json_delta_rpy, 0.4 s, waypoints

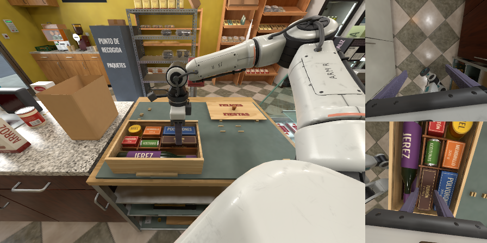R 427 -280 103, 0 0 -100, 76 -65 0, 48. L 217 466 93, 0 0 -100, 87 -50 0, 128. Base. Head -40 38. Camera 136 -55 473, 60 -51 -62, -64 -77 0

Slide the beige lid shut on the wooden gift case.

{"right": {"position": {"x": 0.5, "y": 0.0, "z": 49.3}, "grip": 0.35}, "left": {"position": {"x": 0.0, "y": 0.0, "z": 0.2}}, "base": {"forward": 0.1, "left": 0.0, "turn_left": 0.0}}
